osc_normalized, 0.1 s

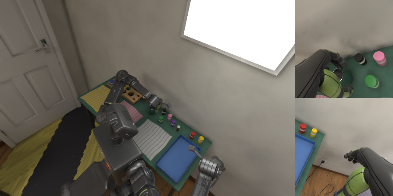R 338 -372 255, 0 0 -100, 100 0 0, 96, tips 15 -12 123, 21 106 124, 4 106 125, -13 107 122, -28 104 102. L 436 160 124, 0 1 -100, -80 -59 0, 47, tips 15 -16 124, 24 -78 125, 6 -78 125, -10 -40 66, -21 -39 59. Base. Camera -120 -431 1076, 42 55 -72, 83 -56 5

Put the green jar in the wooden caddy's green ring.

[0.000, -0.002, -0.001, 0.000, 0.000, 0.000, -1.00, 0.000, 0.000, 0.000, 0.000, 0.000, 0.000, 0.000, 0.000, 0.000, 0.000, 0.000, 0.000, 0.000, 0.000, 0.000, 0.008, -0.074, -0.018, 0.003, -0.005, -0.011, 0.01, 0.000, 0.000, 0.000, 0.000, 0.000, 0.000, 0.000, 0.000, 0.000, 0.000, 0.000, 0.000, 0.000, 0.000, 0.000, 0.000, 0.000, 0.000]
